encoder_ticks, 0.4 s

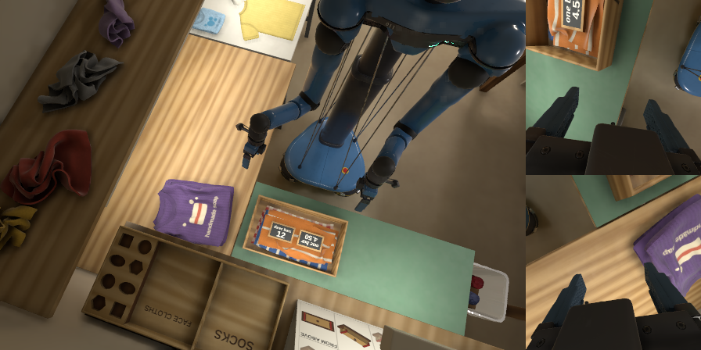R joints 32 -2 126 6 -105 -106, 414 -401 197, 34 -9 -94, 91 -23 35, 85. L joints -23 2 124 -8 -107 -70, 453 86 208, 34 0 -94, -94 -1 -34, 94. Torso joints 757. Base. Camera 789 -233 1398, -26 -8 -96, -29 96 0
2416,2031,3480,2119,854,845,85,1782,2067,3463,1957,826,1252,94,757,0,0,2048

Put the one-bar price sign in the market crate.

2414,2033,3477,2118,854,846,85,1783,2069,3460,1958,826,1252,94,757,-17,0,2048
